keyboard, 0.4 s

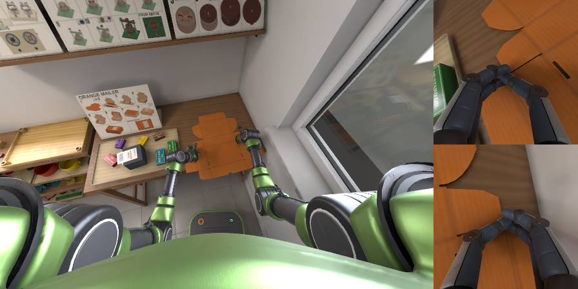R 203 850 557, 35 73 59, 86 -50 9, 0, tips 0 2 141, 12 2 145, -12 2 144. L -153 848 450, -5 69 72, 89 36 -29, 0, tips 0 -2 142, 12 -2 145, -12 -3 145. Base. Head -2 60. Camera 1688, 0 87 50, 100 0 0

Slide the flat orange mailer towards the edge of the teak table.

R> f17 s3 thumb 0 -2 2 middle 0 1 1 L> a1 f18 s3
